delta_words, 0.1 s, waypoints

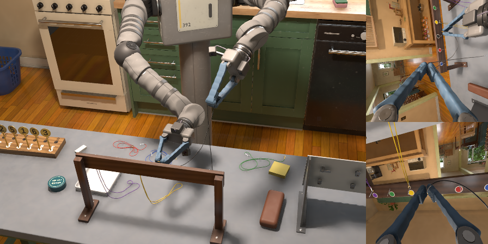R -119 946 1063, -39 4 -92, 92 0 -39, 1. L 47 762 1114, -53 50 -68, 38 86 34, 0. Camera 1965, -3 60 80, 100 5 0

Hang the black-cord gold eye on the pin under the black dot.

R away 1 tipaway 0 close 1 L down 1 cw 1
